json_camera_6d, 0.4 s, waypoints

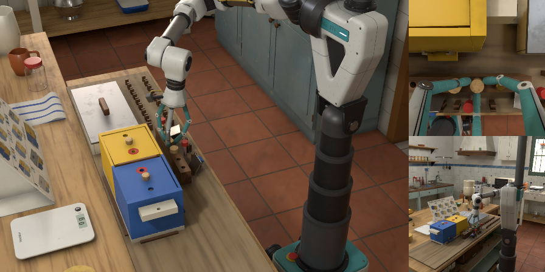R -113 16 1961, -11 84 53, 16 -51 84, 26, tips 0 -20 199, 18 10 199, -16 9 200. Base. Camera 1212, -2 -82 -57
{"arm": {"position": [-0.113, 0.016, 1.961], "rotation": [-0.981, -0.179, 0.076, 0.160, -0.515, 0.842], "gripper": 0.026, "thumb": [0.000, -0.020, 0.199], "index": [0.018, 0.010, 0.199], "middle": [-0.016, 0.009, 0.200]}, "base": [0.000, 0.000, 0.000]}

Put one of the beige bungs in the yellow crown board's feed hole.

{"arm": {"position": [-0.113, 0.016, 1.962], "rotation": [-0.981, -0.179, 0.076, 0.160, -0.515, 0.842], "gripper": 0.008, "thumb": [0.000, 0.001, 0.192], "index": [-0.009, -0.005, 0.189], "middle": [0.011, -0.007, 0.188]}, "base": [0.000, 0.000, 0.000]}
